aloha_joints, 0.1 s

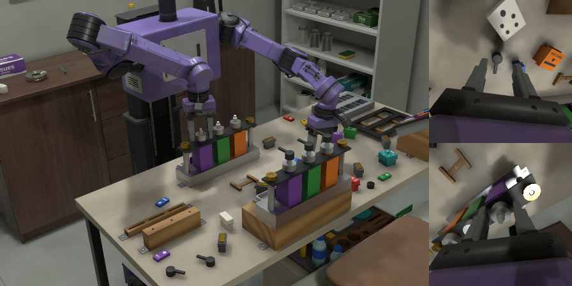R joints 139 38 42 128 -46 -71 -66, 386 -149 155, 0 0 -100, -47 -88 0, 47. L joints 65 26 118 67 -72 -111 -120, 609 152 62, -3 -17 -98, -17 -97 18, 48. Torso joints 737. Base. Camera 1576 -1066 926, -68 56 -47, 65 76 -5
[1.132, 0.456, 2.067, 1.162, -1.252, -1.943, -2.086, 0.51, 2.425, 0.671, 0.738, 2.228, -0.796, -1.236, -1.154, 0.50, 0.737, 0.000, 0.000, 0.000]

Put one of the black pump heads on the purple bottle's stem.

[1.133, 0.455, 2.067, 1.162, -1.252, -1.943, -2.086, 0.51, 2.324, 0.744, 0.843, 2.226, -0.837, -1.346, -1.645, 0.50, 0.737, 0.000, 0.000, 0.000]
